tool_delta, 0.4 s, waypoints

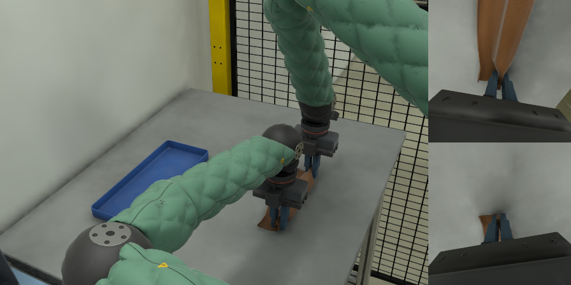R 220 751 1045, 0 100 0, 88 0 -48, 6. L 115 750 852, 1 100 0, 87 0 -49, 11. Base. Camera 766, -2 53 85, 100 4 0

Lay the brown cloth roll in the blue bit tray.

R500500501499501500499 L500500501500500500495 B500500500
